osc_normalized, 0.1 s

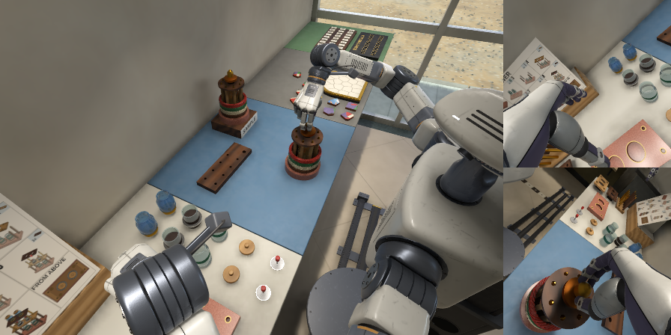R 462 -186 220, 0 1 -100, -12 99 1, 18, tips 15 28 125, 24 61 125, 6 61 125, -10 43 56, -22 42 51. L 411 471 329, 0 0 -100, -100 0 0, 96, tips 15 12 123, 21 -106 124, 4 -106 125, -13 -107 122, -28 -104 102. Base. Camera 181 495 792, 42 -53 -74, -80 -60 -3

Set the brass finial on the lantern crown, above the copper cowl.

[0.000, 0.000, 0.000, -0.007, 0.000, -0.076, 0.94, 0.000, 0.000, 0.000, 0.000, 0.000, 0.000, 0.000, 0.000, 0.000, 0.000, 0.000, 0.000, 0.000, 0.000, 0.000, 0.000, 0.000, 0.000, 0.000, 0.000, 0.000, -1.00, 0.000, 0.000, 0.000, 0.000, 0.000, 0.000, 0.000, 0.000, 0.000, 0.000, 0.000, 0.000, 0.000, 0.000, 0.000, 0.000, 0.000, 0.000]
